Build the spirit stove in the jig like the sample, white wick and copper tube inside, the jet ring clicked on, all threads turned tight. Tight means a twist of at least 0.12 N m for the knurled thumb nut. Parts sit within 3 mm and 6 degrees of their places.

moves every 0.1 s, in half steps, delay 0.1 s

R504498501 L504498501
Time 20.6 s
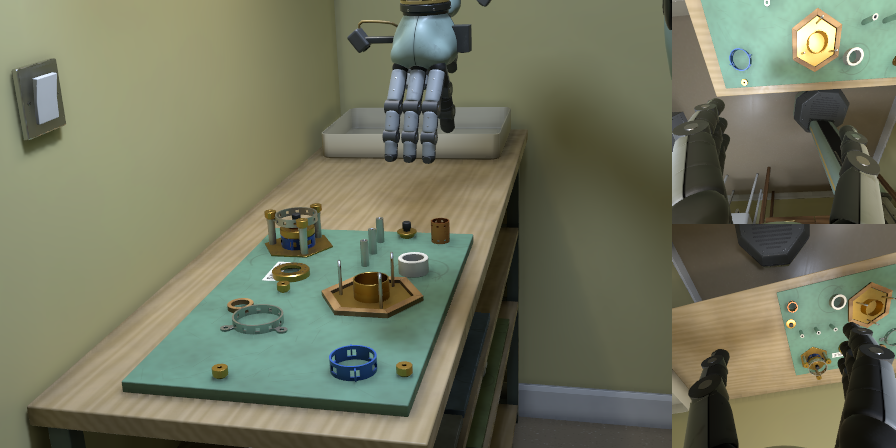C518 R538558616500600500459500409126t500425645i523574647m500574647r477574647e596471663 L523562524500600501541500591126t500576645i523426647m500426647r477426647e578467475

Ri500503499r500503499
Ri500511495r500511495
Ri500517491r500517491
Ri500520489r500520489
hold
Ri500513490r500513490
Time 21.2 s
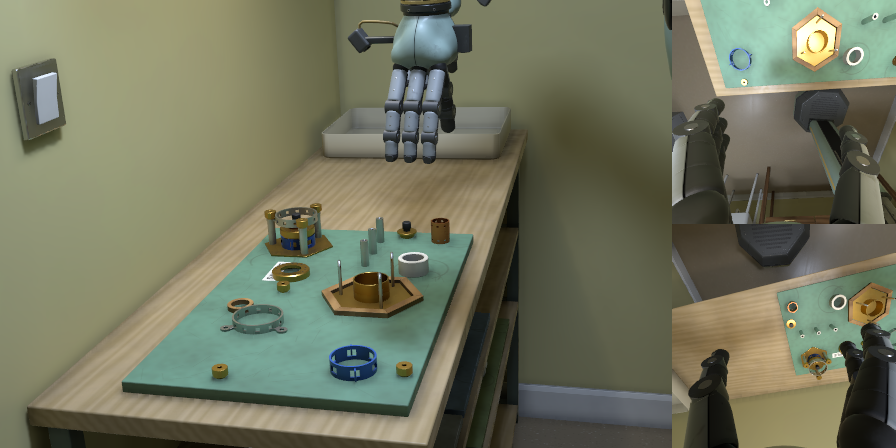C518 R538558616500600500459500409126t500425645i523592638m500574647r477592638e596471663 L523562524500600501541499591126t500576645i523426647m500426647r477426647e578467475

Ri500507494r500507494
Ri500504497r500504497
hold
R501494501i500504496r500504496 L501494501
R501482501e497486497 L501482501e496484502
R504466501e497468497 L504464501e496466502
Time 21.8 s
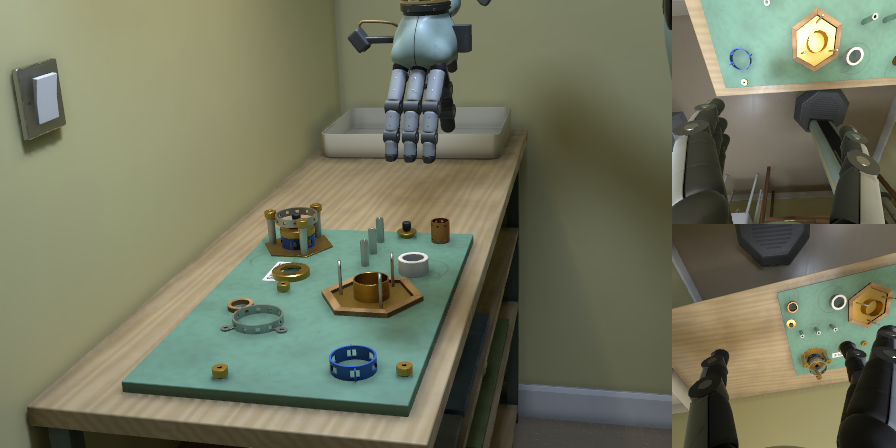C518 R538558616500600500459500409126t500424645i523600631m500574647r477600631e596471663 L523561524500600501541499591126t500576645i523426647m500426647r477426647e578467475

R504454501e499456499 L504452501e497454503
R504446501e501454496 L504444501e500452506
R504450501e498458496 L504448501e499456504
R504456501e497460497 L504456501e497458503
R501458501e497460497 L501458501e496458502
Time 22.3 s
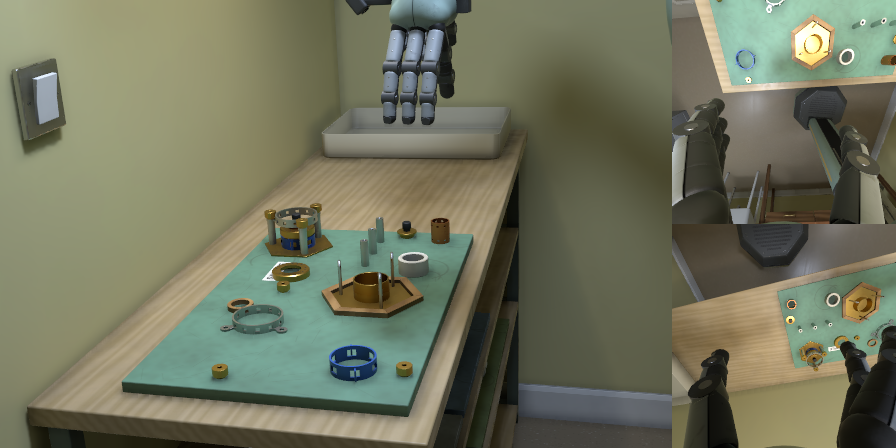C518 R539545616500600500459500409126t500424645i523602629m500574647r477602629e597458663 L523548524500600501541500591126t500576645i523426647m500426647r477426647e579454475

R501458501e497460497 L501458501e495460503
R504458501e497460497 L503458500e496460502
R504462501e497462497 L504460501e496460502
R504470501e494466500 L504468501e492464501
R504486501e494482500 Le490480502
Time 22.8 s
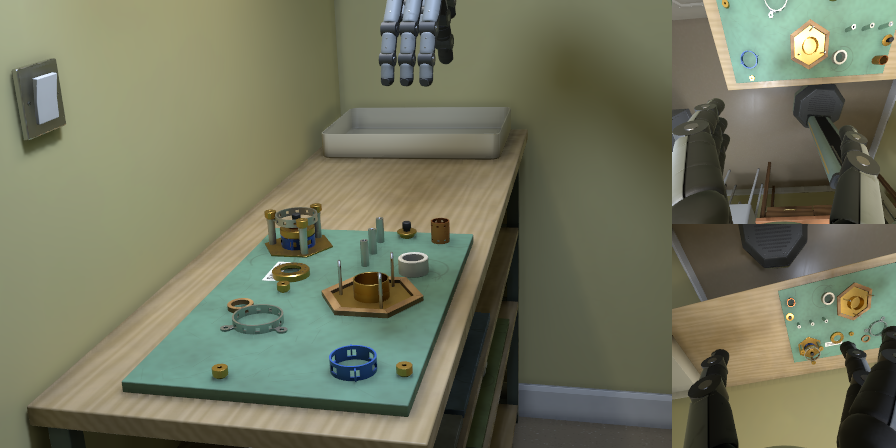C518 R538534616500600500459500409126t500424645i523602629m500574647r477602629e596447663 L523537524499600501541500591126t500576645i523426647m500426647r477426647e579443475

hold
hold
hold
hold
hold
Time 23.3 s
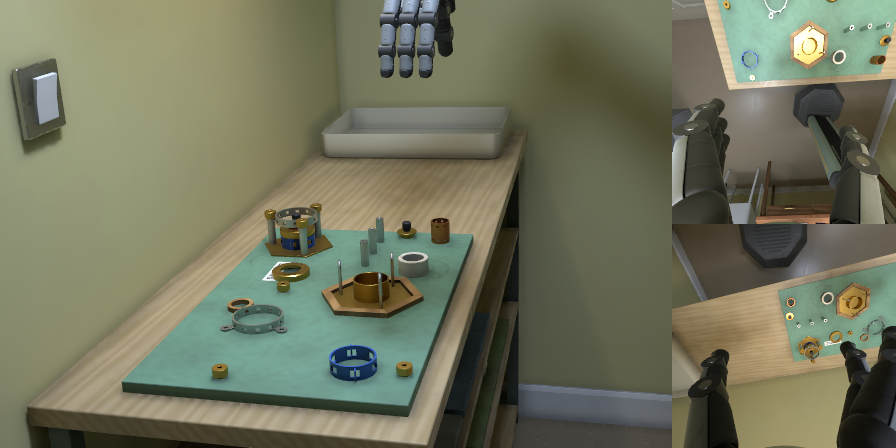C518 R538534616500600500459500409126t500424645i523602629m500574647r477602629e596447663 L523537524500600501541499591126t500576645i523426647m500426647r477426647e578442475

B501504503
B503510508
B504519514
B506527520
B508535526
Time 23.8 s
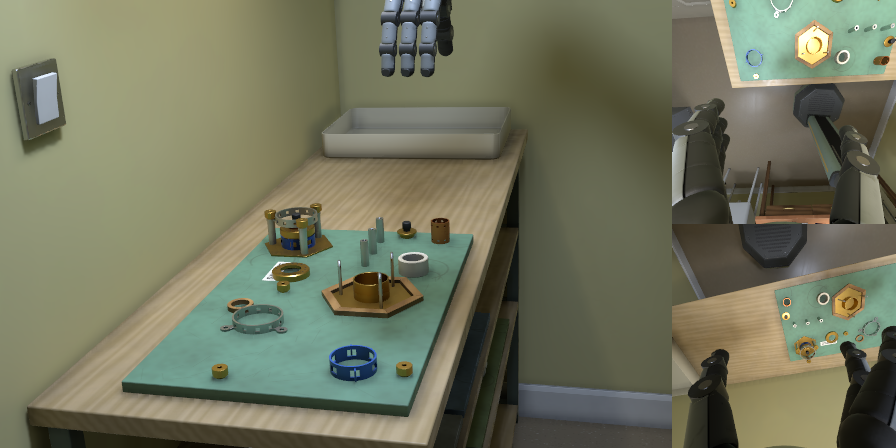C518 R536533611500600500461500408126t500424645i523602629m500574647r477602629e592447658 L523536519499600500539500592126t500576645i523426647m500426647r477426647e578442470

B509541532
B510547536
B511552539
B512556542
B512558544
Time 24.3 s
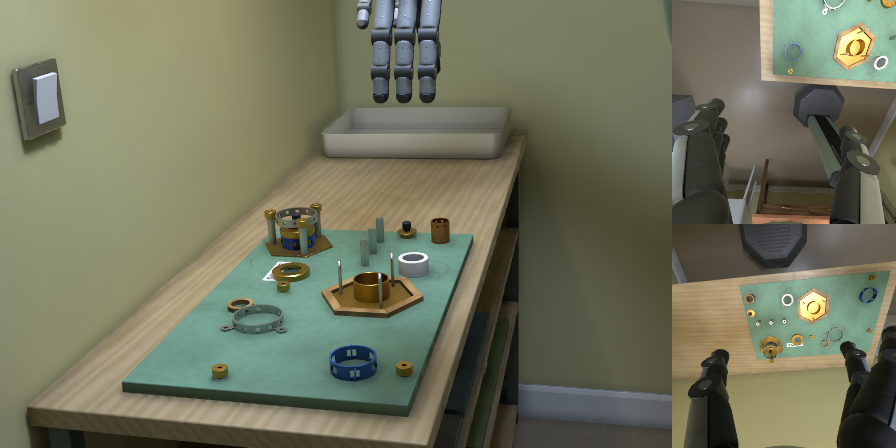C518 R516533571500600500474500403126t500424645i523602629m500574647r477602629e563446623 L516537478499600500526500597126t500576645i523426647m500426647r477426647e579443435

B512560545
B512561546
B512560546
B512557544
B511554541
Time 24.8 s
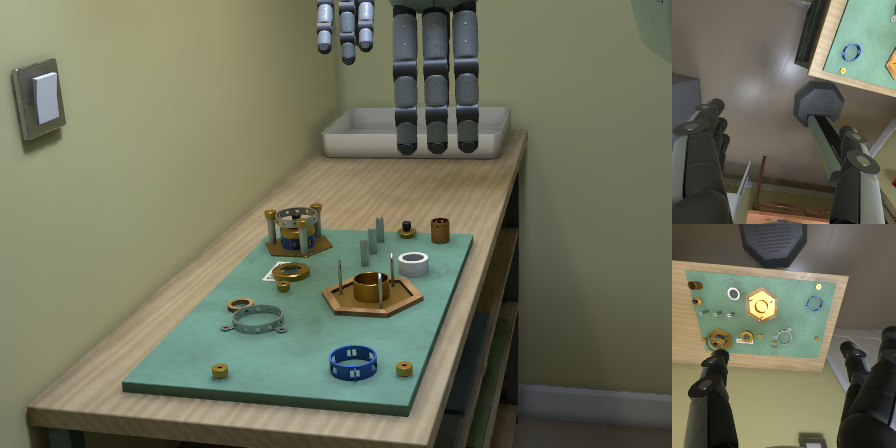C518 R502533525500600500490501401126t500424645i523602629m500574647r477602629e543446588 L516537433500600501511499599126t500576645i523426647m500426647r477426647e585443404

B511551538
B510545534
B509538530
B507532526
B506525519
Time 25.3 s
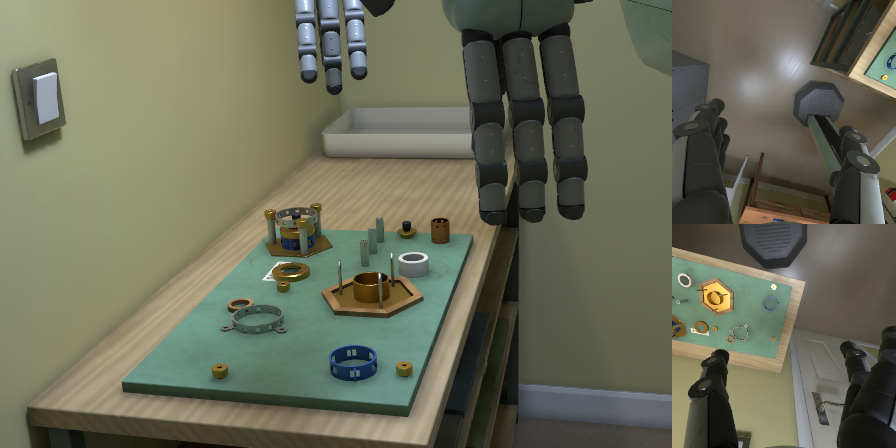C518 R496533479500600501504501400126t500424645i523602629m500574647r477602629e526446546 L523537390499600501496499600126t500576645i523426647m500426647r477426647e596442370

B504518513
B502509507
hold
hold
hold
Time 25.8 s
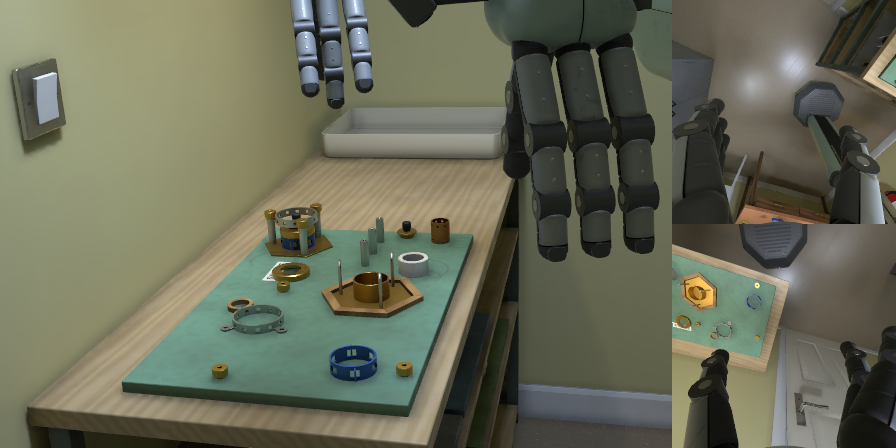C518 R495533469500600501508501400126t500424645i523602629m500574647r477602629e523446539 L526537381499600501493499600126t500576645i523426647m500426647r477426647e598442365

R503498500
hold
hold
hold
hold
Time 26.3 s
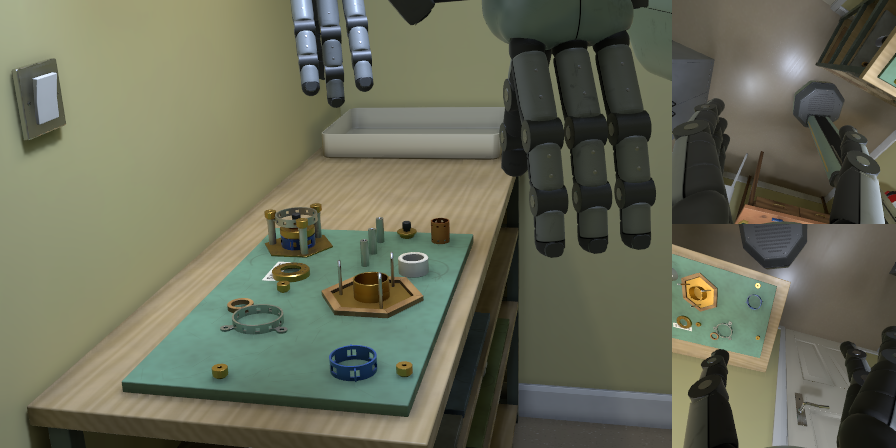C518 R495533469500600501508501400126t500424645i523602629m500574647r477602629e524446538 L526537381499600501493499600126t500576645i523426647m500426647r477426647e598443365

hold
hold
R507510517t500503500m500497500
R512524535500498500500t500507500m500493500
R516540560500496500500t500510500m500490500
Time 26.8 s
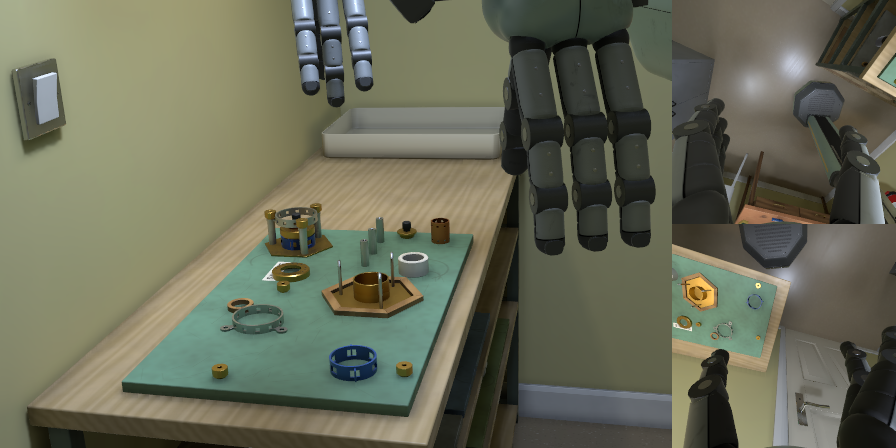C518 R496534471500600500508500400126t500425645i523602629m500573647r477602629e523447540 L526537382499600500493500600126t500576645i523426647m500426647r477426647e598442365

R520550580500494500500t500511500m500490500
R525558589500494500500t500510500m500490500
R525560592500494500500t500508500m500489500e492524578
R527562591500492500500t500506499m500489499e496524577
R526560588500492500500t500506499m500489499e499526574
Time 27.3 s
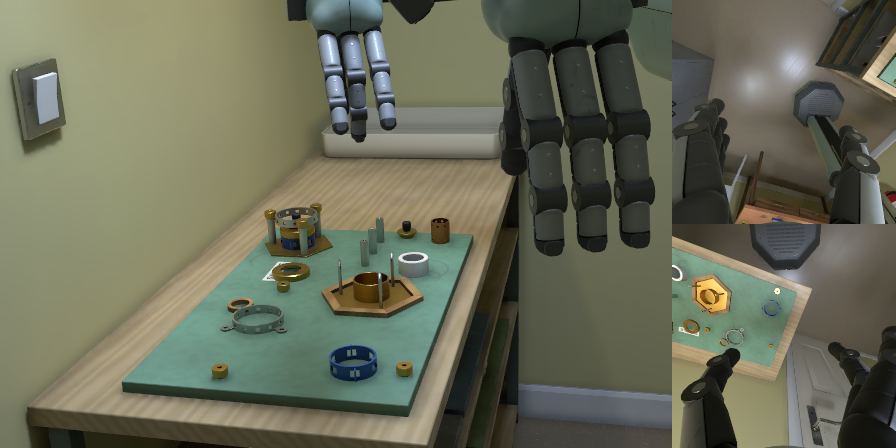C518 R500548491500600500513500401101t500439646i523602629m500558647r477602629e520452559 L526537382499600500493500600126t500576645i523426647m500426647r477426647e598443365

R525560589500492500500t500506500m500489500e502530574
R524560591501492499500t500507500m500489500e504532573
R524560591500490500500t500508500m500494501e508534572
R525560592500490500500t500509500m500495500e513536573
R525560592500490500500t500509500m500497500e517536571
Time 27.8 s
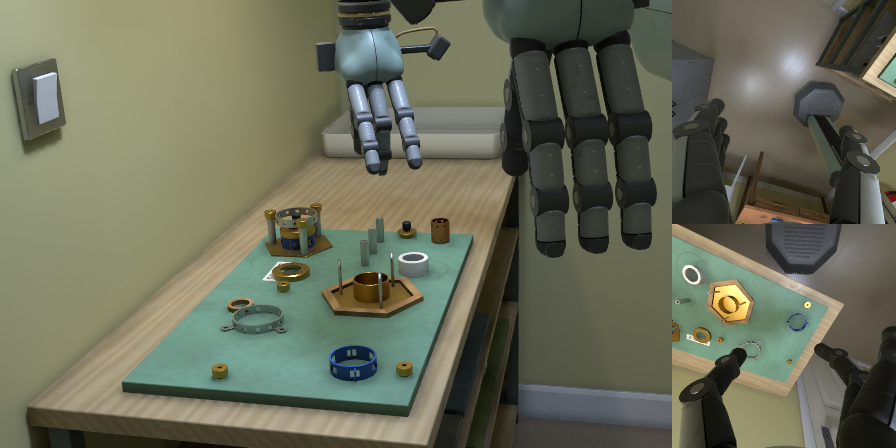C518 R507567517500600500522500402076t500448645i523602629m500542647r477602629e522462584 L526537381499600501493499600126t500576645i523426647m500426647r477426647e598443365

R525560589500490500500t500509500e518546573
R525560589500490500500t500502500m500492499e525564584
R525562592500490500500t500516498i500497503m500470493r500497503e533572583
R525562592500490500500t500499499i500501500m500501500r500501500e543578581
R525560589500492500500t500501500m500507501e551572578
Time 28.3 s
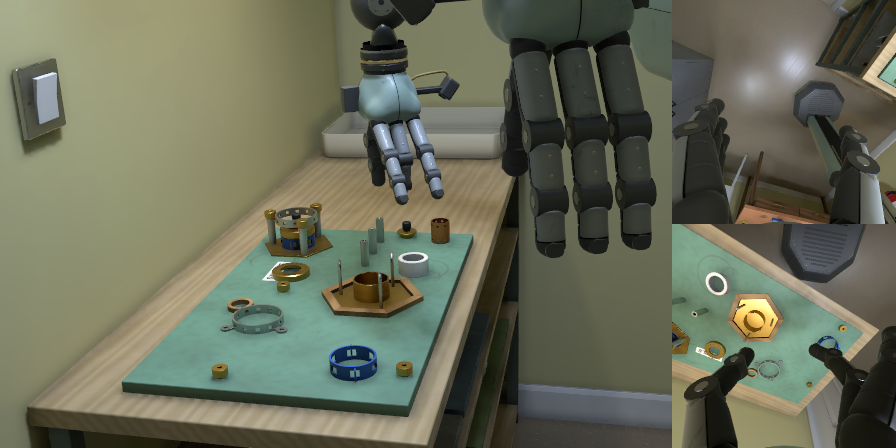C518 R513582538500600500530500405058t500457645i523602629m500532646r477602629e528475602 L526537382499600501493499600126t500576645i523426647m500426647r477426647e598443365

R527560591501492501500t500502500i500501499m500511503r500501499e561574573
R524560588501492501500t500501500m500507501e569566570
R526564588500492500500t500501500i500501499m500503500r500501499e576566559
R523566585500492500500t500499500i500503497r500503497e577560552 Le497504503
R521566575501494501500i500503497r500503497e566550537 Le494502500
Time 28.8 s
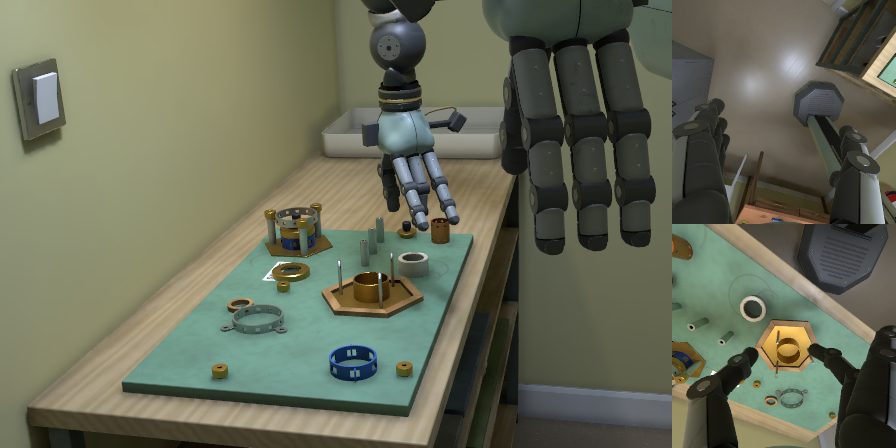C518 R520601564500600499538499408059t500460645i523600631m500538647r477600631e551498625 L526537382499600500493500600126t500576645i523426647m500426647r477426647e598443365

R519564565501496501500e554536527
R512556543e531528514
R505540521500498500500e507518501
R503520505e499508499
Re497502497
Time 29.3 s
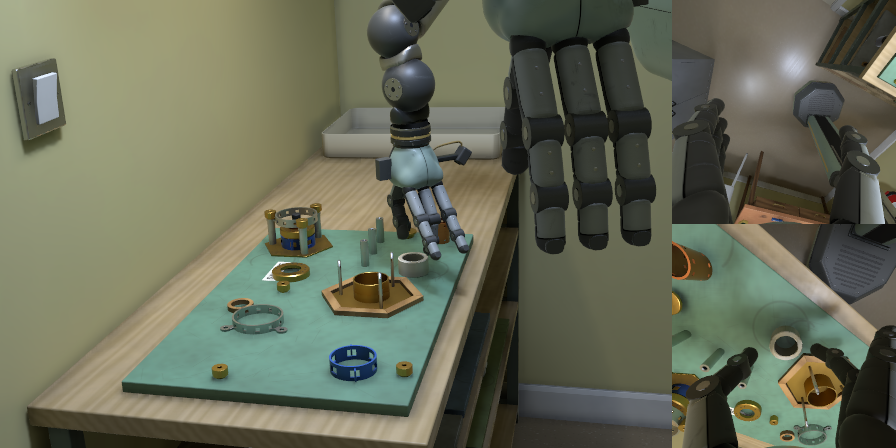C518 R522615577500600500541499409061t500460645i523600631m500539647r477600631e558504629 L526537382499600500493500600126t500576645i523426647m500426647r477426647e598443365

hold
hold
hold
hold
R501498499
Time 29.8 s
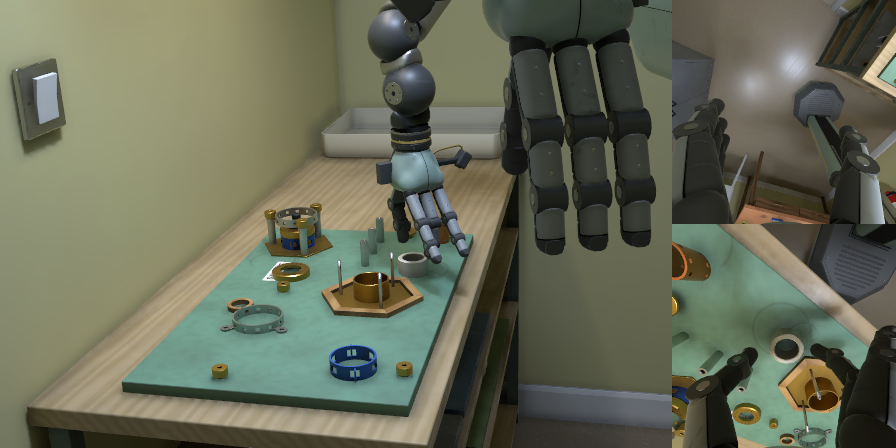C518 R523615577500600500541500409061t500460645i523600631m500539647r477600631e558504629 L526537382499600500493500600126t500576645i523426647m500426647r477426647e598443365

R503496497
hold
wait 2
R499506499
R496510496
R496512496
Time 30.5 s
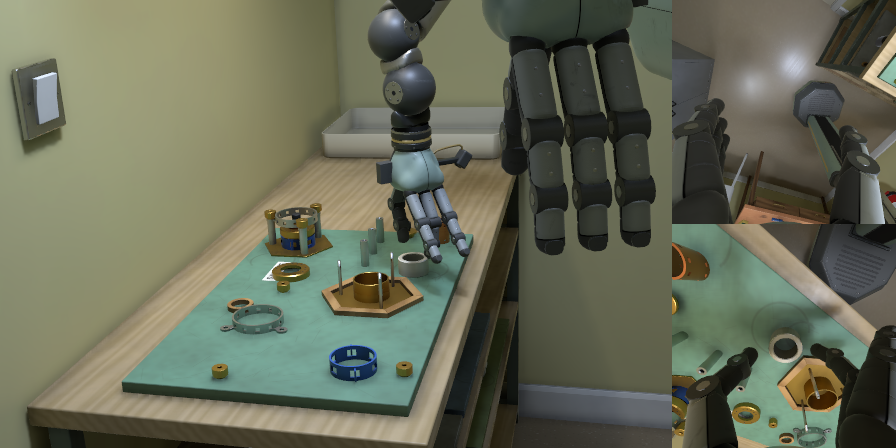C518 R522616576500600500541500409061t500460645i523600631m500539647r477600631e557504628 L526537382499600500493500600126t500576645i523426647m500426647r477426647e598443365

R497512497
R500512497
R501512499
hold
hold
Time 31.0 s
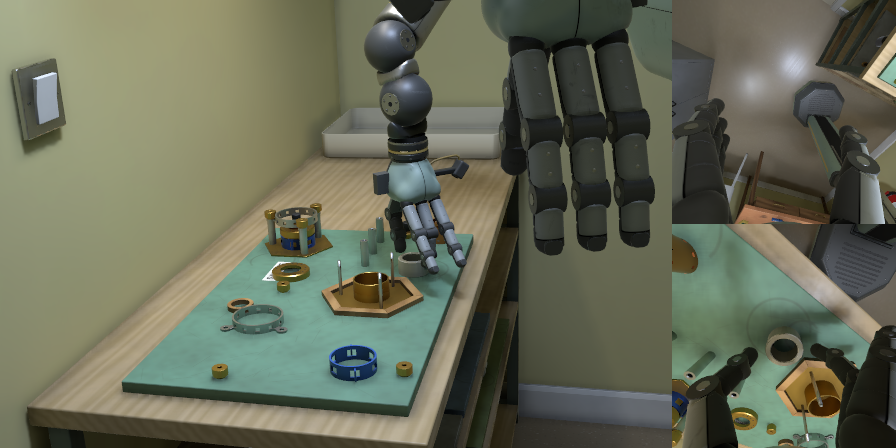C518 R521619575500600500541500409061t500460645i523600631m500539647r477600631e555505627 L526537382499600500493500600126t500576645i523426647m500426647r477426647e598443365

hold
R503500500t500503500i500502498m500497500r500502498
R503502500t500507500m500493500
Rt500510500m500490500
Rt500512500m500488500
Rt500505500m500496500
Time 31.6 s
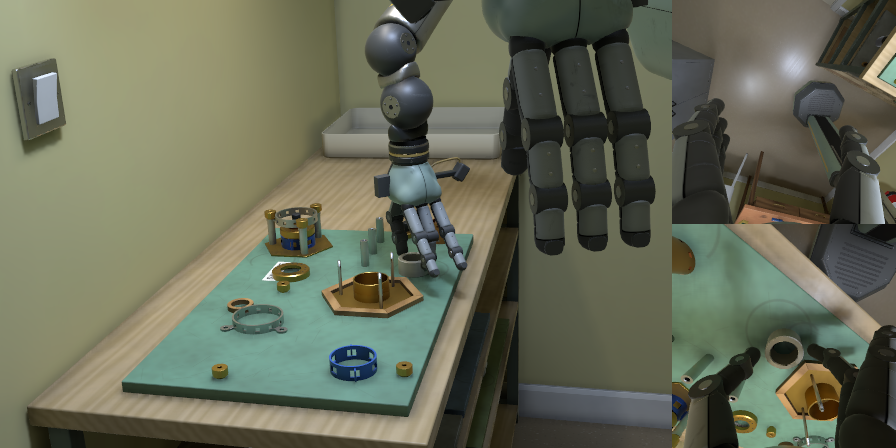C518 R522620576500600500541499409051t500464645i523600632m500533647r477600632e555506627 L526537382499600500493500600126t500576645i523426647m500426647r477426647e598443365

Rt500504499i500502498m500494499r500502498
Rt500506498i500499501m500489497r500499501
Rt500508498i500495504m500486496r500495504
Ri500494505r500494505
R501496499t500509498i500493505m500487497r500493505
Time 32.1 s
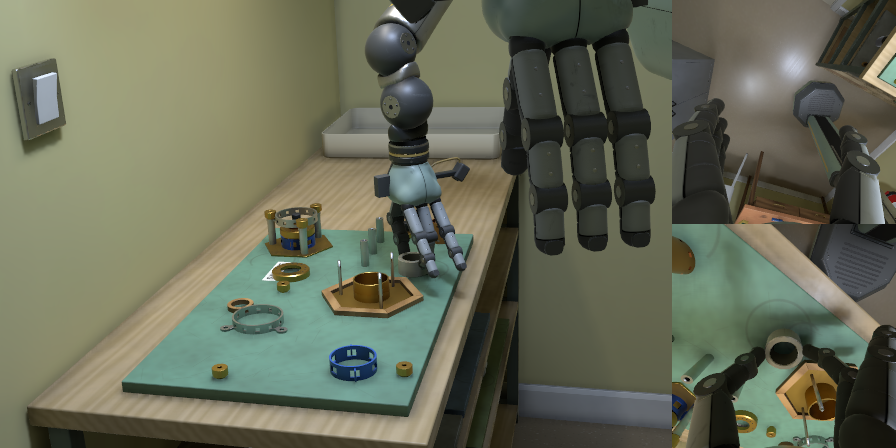C518 R521620576500600500541499409041t500469645i523598634m500528646r477598634e555506627 L526537382499600500493500600126t500576645i523426647m500426647r477426647e598443365

R501480499i500494504r500494504
R500460497501498501500
R492442485501492501500i500495503r500495503
R477432469500482500500i500494503r500494504
R460438446500474500500
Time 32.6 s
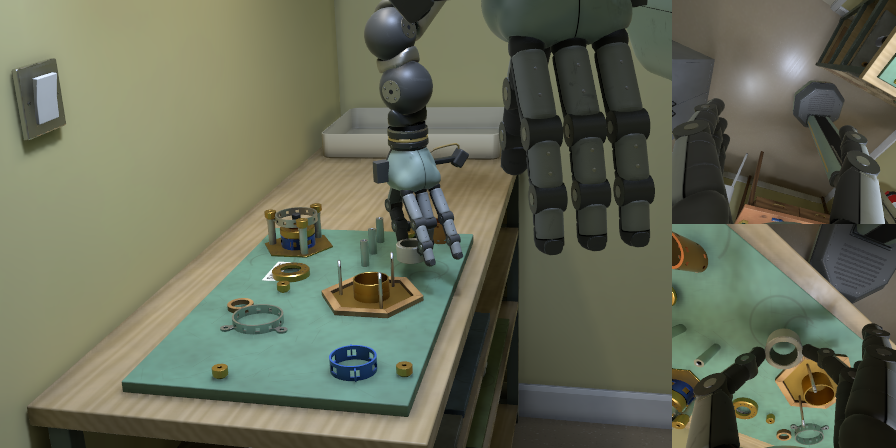C518 R520611573499600500545500411041t500470645i523588640m500528646r477589640e554502627 L526537382499600500493500600126t500576645i523426647m500426647r477426647e598443365

R448448429500468500500i500495503m500487497r500496502
R445466424501468499500i500494503r500499500
R449484431501472499500e419484444
R467514452500480500500r500498501e441496453
R486538477499490501500i500497501r500496502
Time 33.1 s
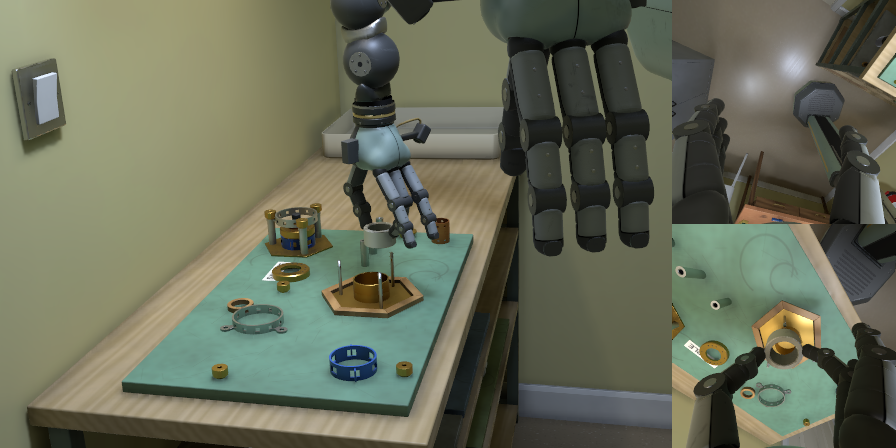C518 R507601557500600501566500425041t500470645i523581644m500528646r477584642e537499616 L526537382499600500493500600126t500576645i523426647m500426647r477426647e598443365

R498546493499496501500
R501538501
R503522503
Rr500498501
hold
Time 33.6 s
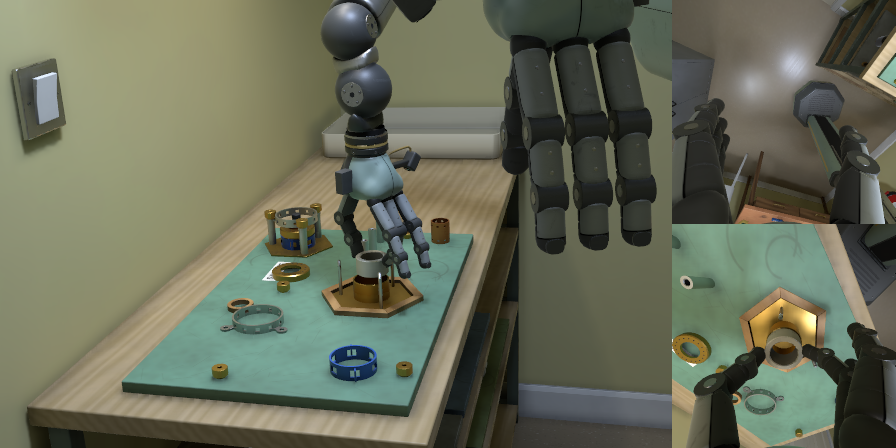C518 R505611554500600500569500428041t500470645i523577645m500528646r477580644e533503612 L526537382499600500493500600126t500576645i523426647m500426647r477426647e598443365

hold
R500500497
R496502496
R497504497
R500504500
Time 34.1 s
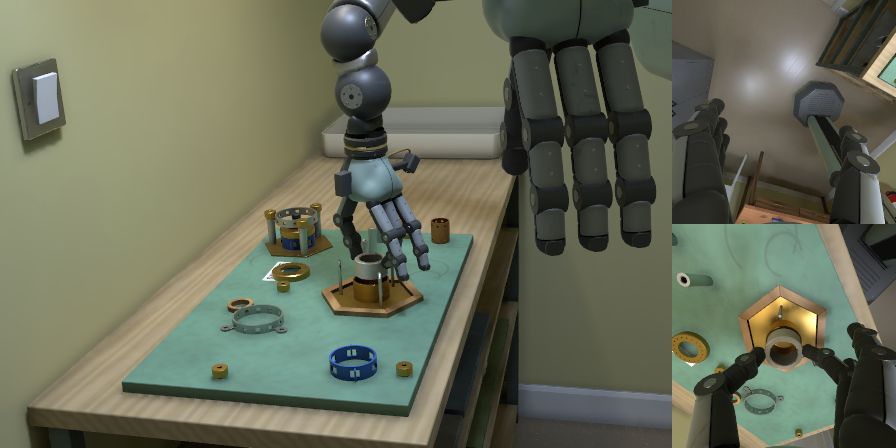C518 R505611553500600500569500428041t500470645i523577645m500528646r477579645e532503612 L526537382499600500493500600126t500576645i523426647m500426647r477426647e598443365

R501506501
R501506501
R503508500
R503512500
R503514503
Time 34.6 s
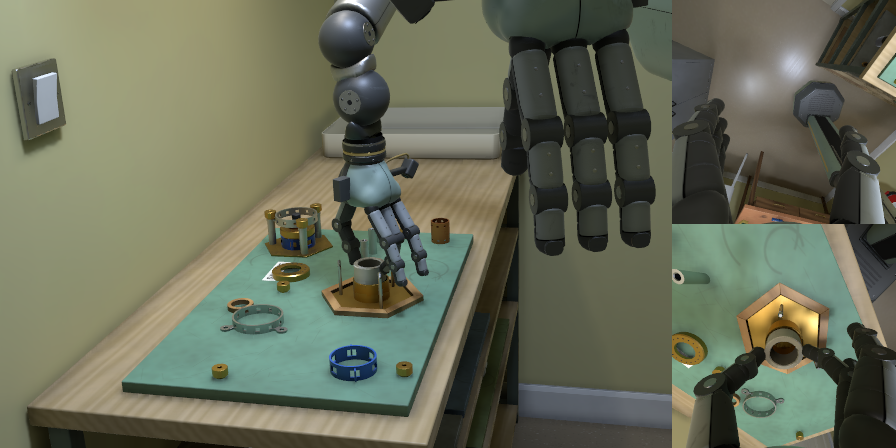C518 R504613553500600500569500428041t500470645i523577645m500528646r477579645e532504611 L526537382499600500493500600126t500576645i523426647m500426647r477426647e598443365

R503514503
R501510501
hold
hold
hold
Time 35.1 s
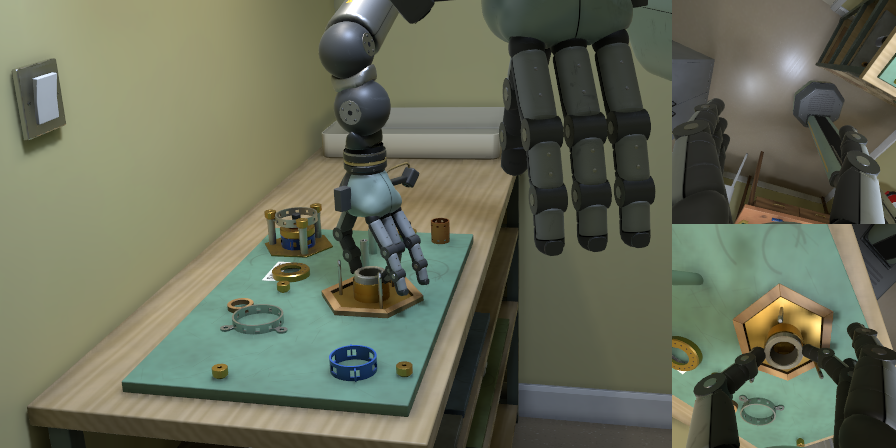C518 R505616553500600500569500428041t500470645i523577645m500528646r477579645e531506611 L526537382499600500493500600126t500576645i523426647m500426647r477426647e598443365

Rt500504499m500493499
Rt500499500m500499500
Rm500501500
R503500500t500499500
Rt500499500m500501500
Rm500501500
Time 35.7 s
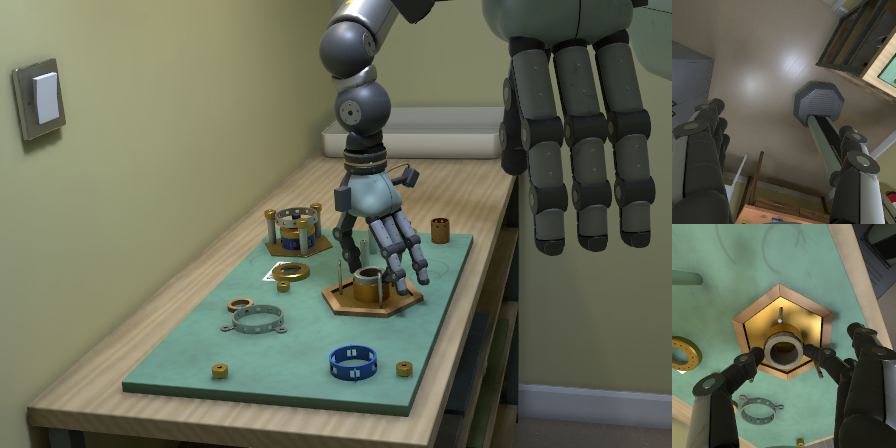C518 R505616553500600500569500428044t500468645i523577645m500530647r477579645e531506611 L526537382499600500493500600126t500576645i523426647m500426647r477426647e598443365

Rt500495500i500502499m500505500r500502499
Rt500495500i500512493m500505500r500512493
Ri500514492r500514492
Ri500518489r500514492
Ri500515490r500513491
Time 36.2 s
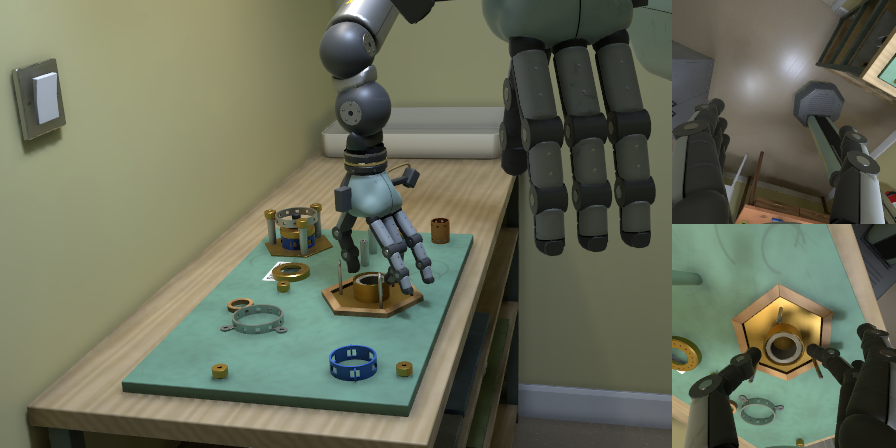C518 R505616553500600500569500428053t500463645i523590638m500535646r477592638e531506611 L526537382499600500493500600126t500576645i523426647m500426647r477426647e598443365

Ri500511492r500510492
Ri500507495
Rr500504496
hold
hold
R501480501
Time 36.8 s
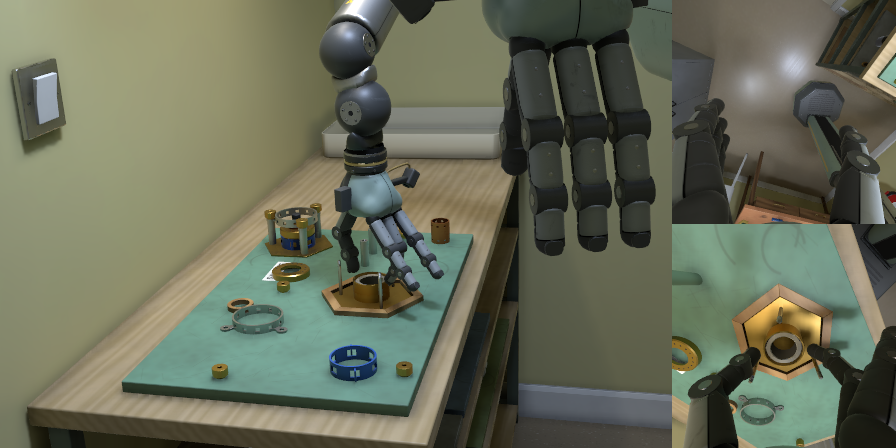C518 R505616553500600500569500428054t500463645i523602629m500535646r477599633e531506611 L526537382499600500493500600126t500576645i523426647m500426647r477426647e598443365

R503464505500502500500
R514458523500510500500
R531460546500518500500
R544468571500526500500
R552482586500534500500
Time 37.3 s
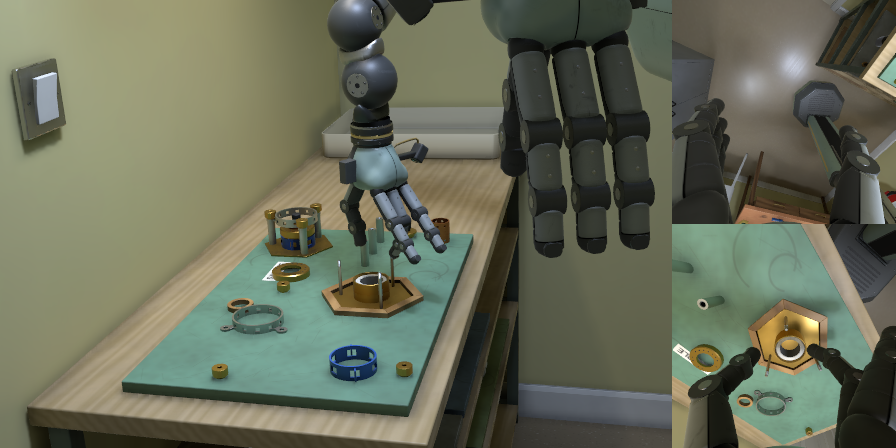C518 R508607560499600500562500422054t500463645i523602629m500535646r477599633e538502616 L526537381499600500493499600126t500576645i523426647m500426647r477426647e598443365

R556490593500542500500
R556494593500546500500
R555496592501546499500
R556498590501546499500
R556498590500546500500
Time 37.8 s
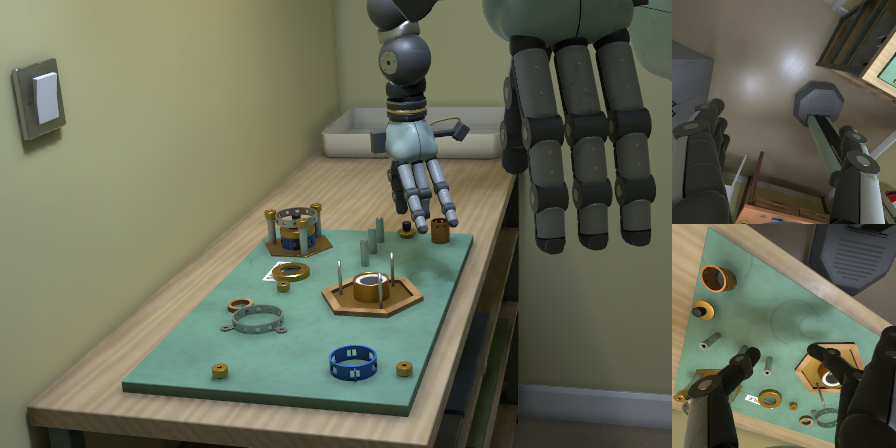C518 R523605585500600500527500404054t500463645i523602629m500535646r477599633e566502632 L526537382499600500493500600126t500576645i523426647m500426647r477426647e598443365

R554502590500542500500
R552510586500536500500e595506507
R547520577501530499500e577510501
R533526550501520499500
R514528523501510501500
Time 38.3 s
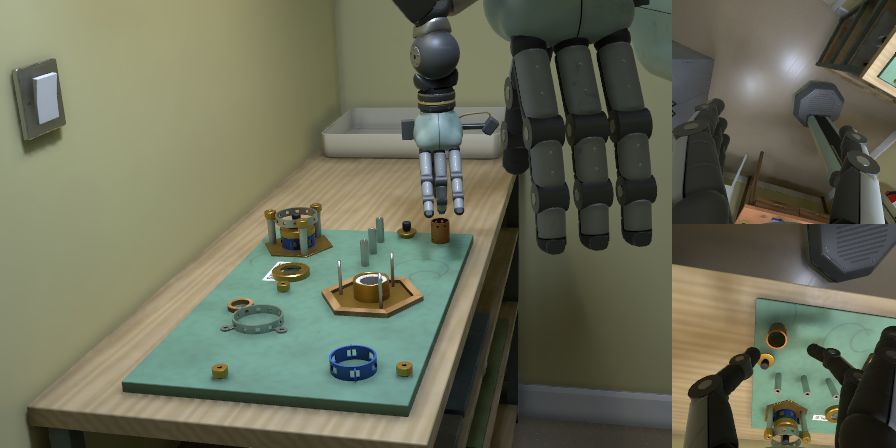C518 R536609608500600499491499400054t500463645i523602629m500535646r477599633e596504635 L526536382499600500493500600126t500576645i523426647m500426647r477426647e598443365

R506518508
hold
R501498499
hold
Rt500501500m500498500
